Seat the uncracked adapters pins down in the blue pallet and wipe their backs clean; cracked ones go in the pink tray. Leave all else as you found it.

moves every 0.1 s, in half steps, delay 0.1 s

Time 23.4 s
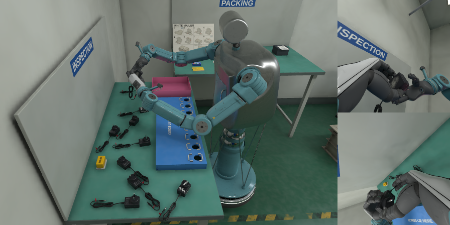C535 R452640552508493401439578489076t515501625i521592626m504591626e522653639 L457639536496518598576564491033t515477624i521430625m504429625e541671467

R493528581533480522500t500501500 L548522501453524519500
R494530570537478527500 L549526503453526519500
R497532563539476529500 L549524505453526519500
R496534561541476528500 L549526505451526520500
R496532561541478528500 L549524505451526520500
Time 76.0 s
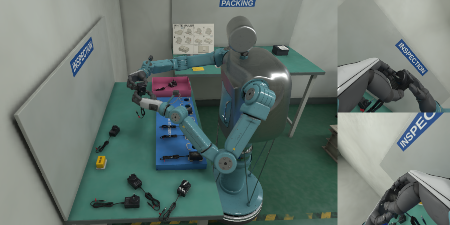C535 R465629492542506409410493458033t515522624i521570625m504571625e519644594 L468636487458494591590508542037t515479624i521427625m504427625e561683422

R499498504 L501498498t500506500i500494500m500494500
R498506521504496505500 L511504478t500509500i500491500m500492500
R500516537508490514500 L519512455498500499500i500493500m500494500
R512522536516484527500 L518520437487498491500
R528524527522478535500 L510524429474496482500
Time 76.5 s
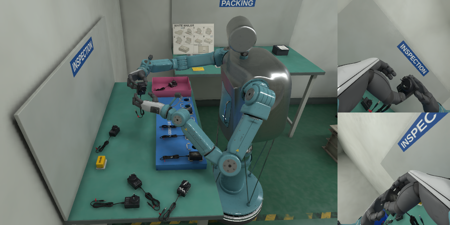C535 R466632497545513412412488453033t515522624i522570625m504571625e520644596 L470638481458496591590507542054t515487624i521418625m504419625e564683418

R537526521528474540500 L498528434466494476500e504432416
R538528519528474540500e497476511 L487532445461492471500
R538528519528474540500e499474513 L483532453459492470500
R541526520526472541500e499476513 L483532453459492470500
R543528519528472540500 L483532453459492470500
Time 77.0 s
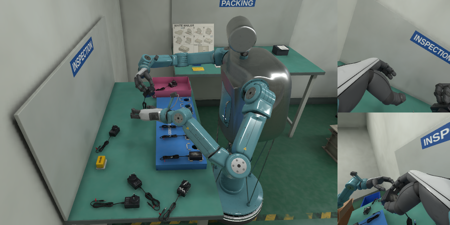C535 R477641504552554433436472428033t515522624i522570625m504571625e519639600 L468648464456539581588500547055t515488624i521418625m504418625e563664398

R540530518528474542500 L481532453458492468500
R542528517526474543500 L481532455458492468500
R544528517528474540500 L481534455459492470500
R545528519528474540500t504528492 L482534457459492470500
R544530517528472540500 L480534458459492470500
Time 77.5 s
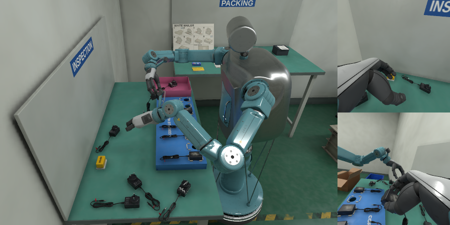C535 R488650510537585462467474409033t515522624i522570625m504571625e520634604 L463659450468577556583495555055t515488624i521418625m504418625e553653398

R545530519528472540500 L480534458459492470500
R546530516526474541500 L480536458459492470500
R548532518526474541500e507474519 L480536458459492470500
R553536519525474539500 L478536458459492470500
R567544517522478533500 L478536458459494470500
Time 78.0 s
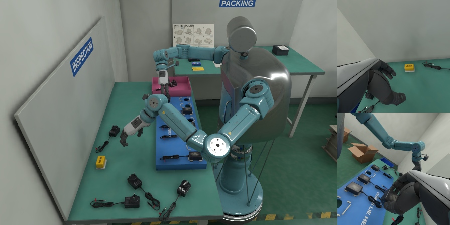C535 R498659516510599489495489401033t516522624i522570625m504570625e522629608 L459668439488596524578494562055t515488624i521418625m504418625e543648404

R582556513517484524500 L478538458459492470500
R592558510509492512500 L480542458459492470500
R595558505 L482548457459492472500
R588564505e515526519 L486558456462494475500
R580566503 L493568458469494477500
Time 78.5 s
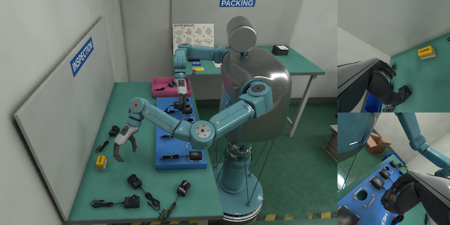C535 R522676519496600499505499400033t516522624i522570625m504570625e526632615 L455682424518597484572498570055t515488624i521418625m504418625e530643418

R563558501 L502566468480496487500
R544546500 L507552481
R523526500 L508528490498500501500
L503510497
hold
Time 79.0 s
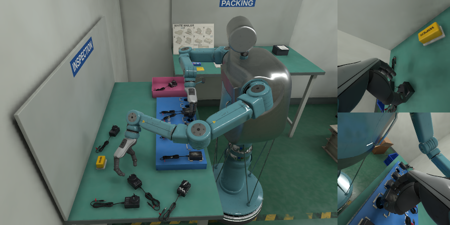C535 R532686519496600499505499400033t516522624i522570625m504570625e528638616 L456692419524594476570500571055t515488624i521418625m504418625e530646421

hold
hold
hold
R499506502 L505518495
R499514502502500499500 L509536489
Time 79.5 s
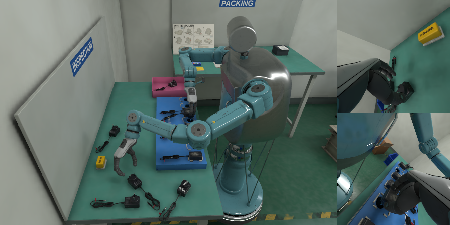C535 R532686520496600499505499400033t516522624i522570625m504570625e528638616 L456694419524594476570500571055t515488624i521418625m504418625e530647421

R501518502 L511546489
R500518500 L511546489e510514491
R500516500 L511540489
R500514500 L508530492
L505518496
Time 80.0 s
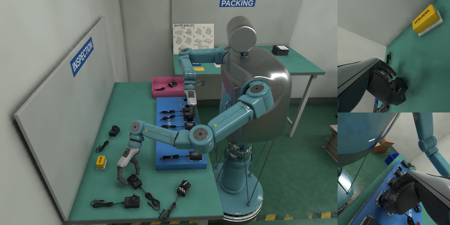C535 R532690520497600500505500400033t516522624i522570625m504570625e528641616 L459704416524594476570500571055t515488624i521418625m504418625e533650419

R500502500t502529491i498481495m501490497
L500500500
hold
hold
Lt500495500i500504500m500504500
R502504499 Lt500489500i500509500m500509500
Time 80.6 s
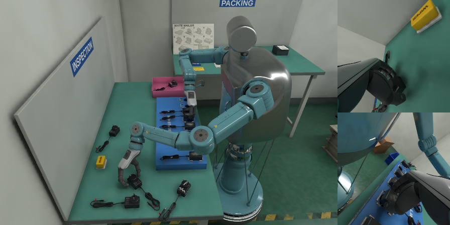C535 R532691520497600500505500400033t515522624i520570625m505570625e529641616 L459706416524594476570500571055t515488624i521418625m504418625e533652419

R502506499 Lt500487500i500512500m500512500
R502508499 Lt500489500i500512500m500512500
R500510500 Lt500501500i500501500m500499500
R500512500 Lt500492498i500504499m500500499
R499510498 Lt501480495i500510497m500503498
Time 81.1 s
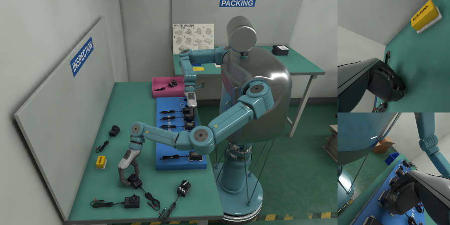C535 R532693520497600500505500400033t515522624i520570625m505570625e529642616 L459705416524594476570500571037t515480625i521428626m504428626e533652419

R499508498 Lt502472492i500516495m500508497
R500508500 Lt502475493
R500508500 Lt503474492i499519495m500511497
R500508500
R500510500
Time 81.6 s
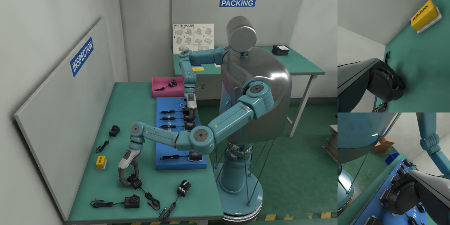C535 R532695520497600500505500400033t515522624i520570625m505570625e529644615 L459705416524594476570500571033t515477624i521429625m504428625e533652419

R500500500 Lt502473492
hold
R500500500
hold
hold
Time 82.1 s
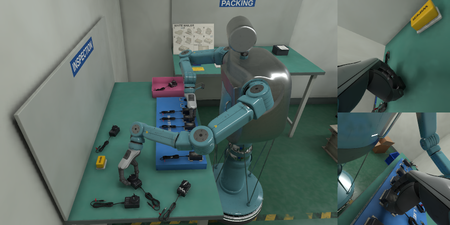C535 R532695520497600500505500400033t515522624i520570625m505570625e529644615 L459705416524594476570500571033t515477624i520429625m503429625e533652419

hold
Rt500515497i500490498m500495499 L500474500
Rt501500500i500499500m500499500 L500446500
Rt500499500i500501500m500501500 L499420504507500502500
R500498500t500499500i500502500m500502500 L501410512516502504500
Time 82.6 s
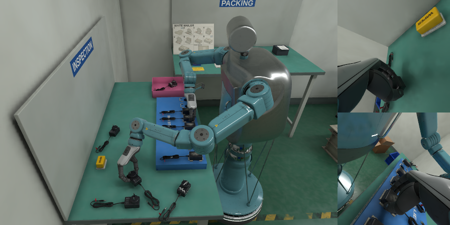C535 R532695520497600500505500400035t515520625i520570626m504571626e529644615 L459698416524594477570500571033t515477624i520429625m503429625e533650417

Rt500499500i500502500m500503500 L502414522529502509500
R500494500t500498500i500503500m500503500 L502428531541502514500
R500472500t500493500i500508500m500508500 L503448534548502516500
R496448499499502498500t500492500i500510500m500509500 L503462534550504515500e526498466
R473434491495514491500 L501470535550504515500
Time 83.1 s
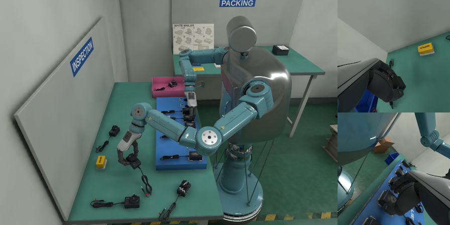C535 R532689520497600500504500400049t515514625i520579626m504579626e528640616 L459679425511598513573483566033t515477624i520429625m503429625e538645408

R451430480490528480500t500497500i501504500 L502472537550504515500
R432440473486538473500 L502472537550504515500
R426456471484544471500 L502472537550502515500
R423466469484546471500 L502474537550502515500
R424468471484546471500 L502474537550504517500
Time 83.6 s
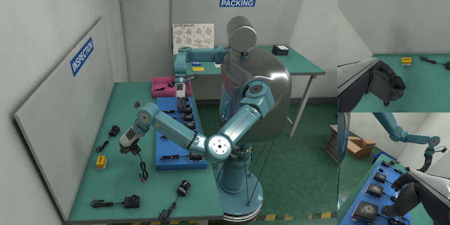C535 R518676513516598487474492404056t515511625i521582626m504582626e526637614 L459671436500586552578468553033t515477624i520429625m503429625e544648403

R424466471481544470500e489498484 L502474537550504517500
R424466471481544470500 L502476537550504515500
R424466471484546471500 L502476539550504515500
R426468471484546471500 L502476539550504515500
R426468471484546471500 L500476539550502515500e523538508
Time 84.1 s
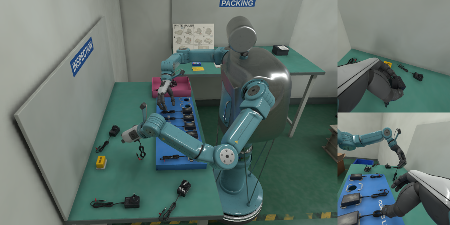C535 R498666504532587463435492425056t515511625i521582626m504582626e523637609 L460663447492553584586461533033t515477624i520429625m503429625e551657401

R426470473484546471500 L499478542550502517500
R428470472484546471500 L501478543550504517500
R427468470484546471500 L501478543550504515500
R427466470484546471500 L499478542550504515500
R430468472484546471500e484484463 L499480540547504514500
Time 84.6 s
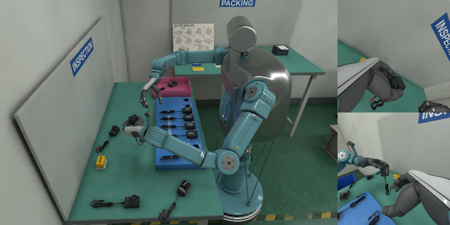C535 R478657495533570437409505459056t515511625i521582626m504582626e519636601 L460655459490508599592463513033t515477624i520429625m503429625e555668407

R430470472481546470500e484482459 L499484534539502512500
R433472467482544472500 L501488525530500510500
R444486449485540475500 L502492514518500505500
R462506431490532480500
R483520432495518489500
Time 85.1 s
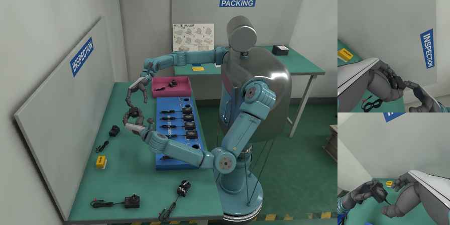C535 R460651482519551416404528495056t515511625i521582626m504582626e515633583 L460651466492480598595470502033t515477624i520429625m503429625e556678418

R502526446
R507518471
hold
hold
hold
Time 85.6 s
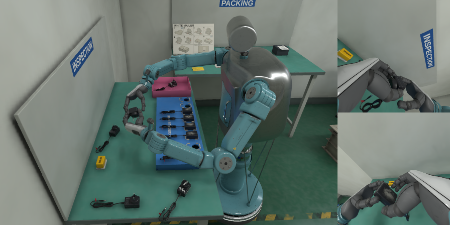C535 R461654474518551416404530498056t515511625i521582626m504582626e514635577 L460651466492480598595470502033t515477624i520429625m503429625e556678418

R499502498498502499500t500507500i500495500m500494500
R499502496t500512500i500489500m500488500
R499500498498500499500t500513500i500488500m500488500
Rt500511500i500487500m500488500
Rt500502499i500497499m500499499
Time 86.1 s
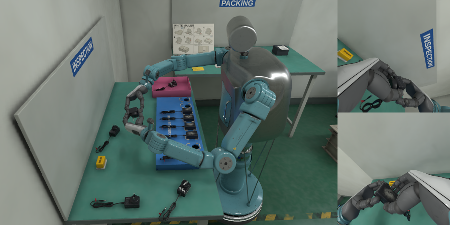C535 R460654474518549415405530498036t515521625i521572626m504571626e514635577 L460651466492480598595470502033t515477624i520429625m503429625e556678418

Rt501512497i499493498m500497498
Rt502524493i499487496m500494497 Lm501509498 B500501500
Rt502528491i499484495m500492497 B500509500
Rt502526492i500483495 B500524501
R500502494t502528492i500481495m500489497 B500539501
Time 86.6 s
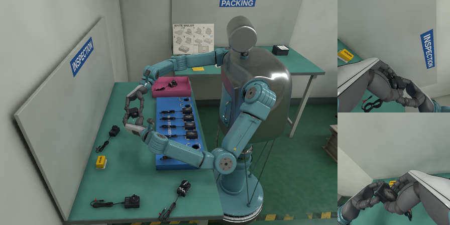C535 R461654470518549414405530498033t515523624i521571625m504571625e514635572 L460651462491481598595469502033t515477624i520429625m504429625e557678413

B500549501
B500551501
B500544501
B500532500
L500498506 B500516500
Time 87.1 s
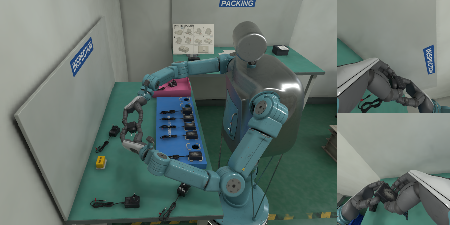C535 R462654445518549415405530498033t515522624i522570625m504571625e515635551 L461651437491480598595470503033t515477624i520429625m504429625e558678391

hold
hold
hold
hold
hold
